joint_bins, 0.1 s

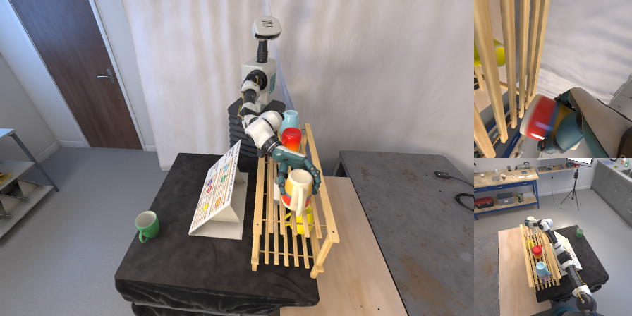R joints 60 66 50 61 -57 -99, 474 -833 378, 46 -78 -42, 86 51 0, 74, tips 15 2 125, 21 95 127, 4 87 126, -13 90 121, -28 92 108. Torso joints 431. Base. Camera 531 -1300 856, -38 68 -63, 88 48 -2

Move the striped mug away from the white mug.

118 131 131 135 133 130 157 128 128 128 128 128 128 128 128 128 128 128 128 128 128 128 128 128 128 128
